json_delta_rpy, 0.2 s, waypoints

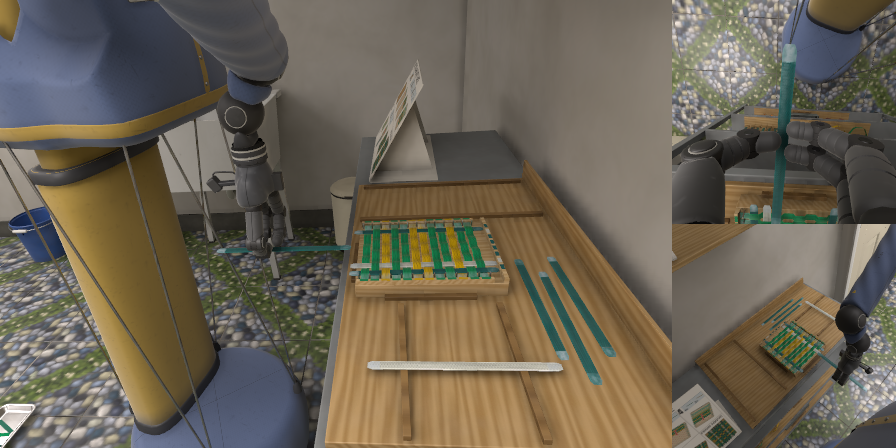R 384 -144 69, 2 1 -100, -25 97 0, 4, tips 0 -15 159, 15 12 160, -15 11 160. Base. Camera 797 -789 499, -34 82 -46, 94 34 -9

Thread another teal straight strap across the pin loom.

{"arm": {"position": {"x": 0.4, "y": 0.1, "z": -19.8}, "rotation": {"roll": 0.5, "pitch": -1.7, "yaw": 0.5}, "grip": 0.00, "thumb": {"thumb_x": 0.0, "thumb_y": 2.5, "thumb_z": -1.3}, "index": {"index_x": 0.0, "index_y": -2.9, "index_z": -1.9}, "middle": {"middle_x": 0.0, "middle_y": -1.4, "middle_z": -1.2}}, "base": {"forward": 0.0, "left": -0.1, "turn_left": 0.0}}
